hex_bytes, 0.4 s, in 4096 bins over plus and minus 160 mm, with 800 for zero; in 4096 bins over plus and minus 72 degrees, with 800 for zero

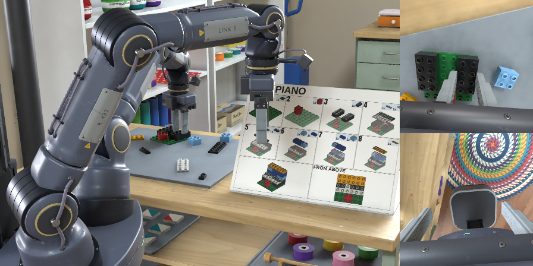R 119 385 1332, 0 100 0, -13 0 -99, 110. L -82 596 2092, 0 100 0, 71 0 -71, 29. Base. Camera 642, -1 28 96, 100 3 0

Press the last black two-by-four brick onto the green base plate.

7FF8067FF8008008000007FE8137667FB802801A41800800800
